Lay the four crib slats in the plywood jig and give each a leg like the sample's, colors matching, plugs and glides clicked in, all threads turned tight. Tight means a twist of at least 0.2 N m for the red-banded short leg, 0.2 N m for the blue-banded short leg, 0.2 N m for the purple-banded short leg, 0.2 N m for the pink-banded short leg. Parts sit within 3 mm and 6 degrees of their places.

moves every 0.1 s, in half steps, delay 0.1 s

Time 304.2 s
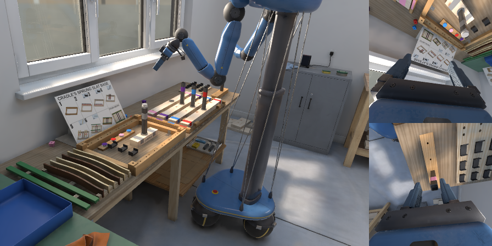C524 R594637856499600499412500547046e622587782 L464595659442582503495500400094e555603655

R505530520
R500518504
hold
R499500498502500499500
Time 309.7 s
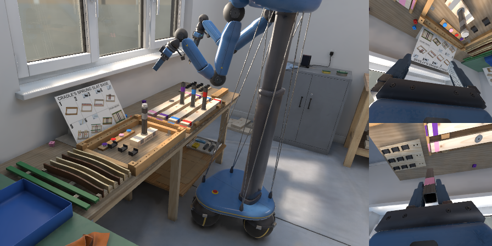C524 R524592828479596516455504411029e590577775 L464595659442582503495500400094e555603655

hold
hold
hold
R500498500
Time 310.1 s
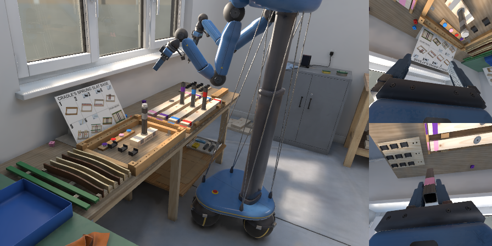C524 R523591827478596515458505409029e589576774 L464595659442582503495500400094e555603655

R500500500 L500502500
R500508500e500510500 L500510500e500510500
R502520499e500524500 L502520499e498522501
R502530499e500534500 L502530499e497534499
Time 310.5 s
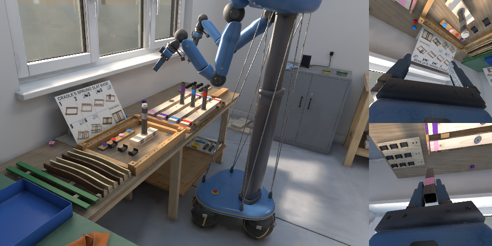C524 R523592827478596515458505410029e589577774 L464596659442582503495500400094e555604655

R500536500e500540500 L500538500e500540500
R500546500e502544499 L500548500e504542500
R500552500e502546496 L500552500e509542499
R500546500e502544496 L502546499e504540500
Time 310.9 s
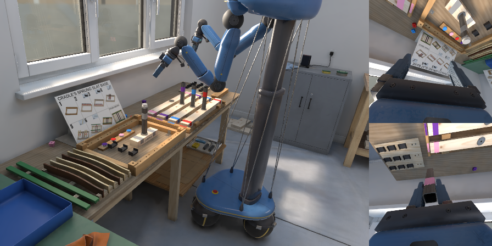C524 R523602827478596515458505410029e589585774 L464606659442582503495500400094e555612655

R502538499e500542500 L502540499e502540499
R502536499e500540500 L502538499e500540500
R502536499e500540500 L500536500e497540499
R500536500e500540500 L499538498e498540501
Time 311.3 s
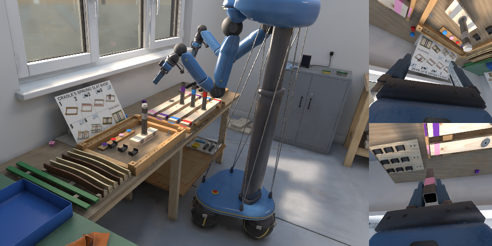C524 R523611827478596515458505410029e590595774 L464615659442582503495500400094e556621655

R500538500e500540500 L499540498e500540500
R499538498e500540500 L502538499e500540500
R501538497e500540500 L502538499e500540500
R502538499e500540500 L500540500e500540500
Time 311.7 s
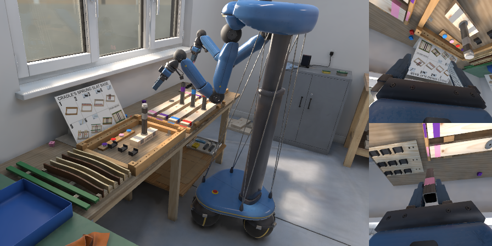C524 R523621827478596515458505410029e589604774 L464625659442582503495500400094e556630655

R500536500e500540500 L500540500e500540500
R500538500e500540500 L500540500e500540500
R500536500e500540500 L502538499e498540501
R502538499e500542500 L502538499e498540501
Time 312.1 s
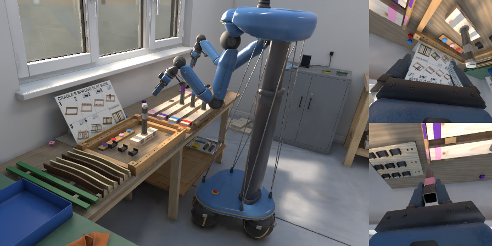C524 R523630827478596515458505410029e589613774 L464634659442582503495500400094e556639655

R502538499e500542500 L500538500e500540500
R500538500e500540500 L500538500e500540500
R500532500e498538501 L500534500e496540500
R500522500e497532502 L500524500e488536500
